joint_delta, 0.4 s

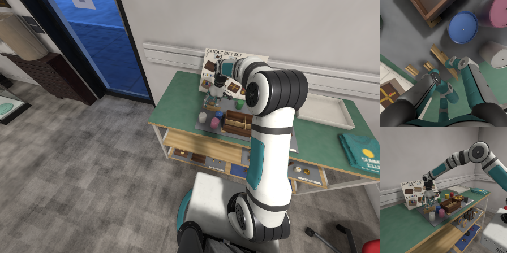R joints -20 36 83 0 61 -70, 636 213 83, 0 0 -100, 0 100 0, 89, tips 0 29 100, 17 -6 147, 37 51 150, -39 54 152, -17 -6 146. Torso joints 563. Base. Camera 11 207 697, 54 15 -83, 27 -96 0

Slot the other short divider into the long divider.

R500500500500500500470t500500501i500500500m486480498r515479498l500500500 B500500500
